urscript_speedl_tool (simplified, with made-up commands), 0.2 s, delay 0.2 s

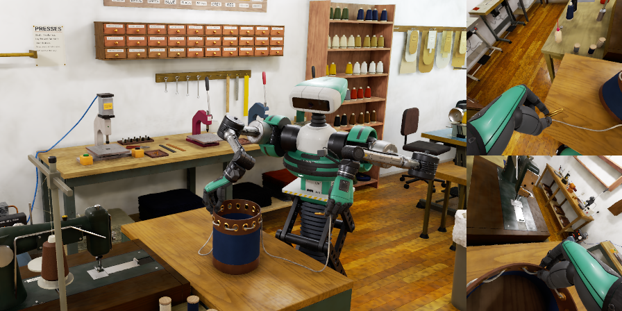R -58 656 1702, 0 100 0, -99 0 15, 0, tips 16 41 124, 20 53 125, 2 55 124, -14 54 123, -28 52 110. L 332 611 1583, -25 90 36, 14 -33 93, 0, tips 15 -37 124, 16 -55 126, 7 -45 63, -10 -43 56, -22 -41 51. Base. Camera 1708, 0 25 97, 100 -2 0

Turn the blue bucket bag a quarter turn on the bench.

right: speedl(in_tool([-0.088, 0.026, 0.001, -0.02, 0.00, 0.57]), a=5)
right: rq_move(255)
right: set_thumb([0.000, 0.000, 0.000])
right: set_index([0.000, 0.000, 0.000])
right: set_middle([0.000, 0.000, 0.000])
right: set_ring([0.000, 0.000, 0.000])
right: set_little([0.000, 0.000, 0.000])
left: speedl(in_tool([0.000, 0.000, 0.000, 0.00, 0.00, 0.00]), a=5)
left: rq_move(255)
left: set_thumb([0.000, 0.000, 0.000])
left: set_index([0.000, 0.000, 0.000])
left: set_middle([0.000, 0.000, 0.000])
left: set_ring([0.000, 0.000, 0.000])
left: set_little([0.000, 0.000, 0.000])
set_base([0.000, 0.000, 0.00])
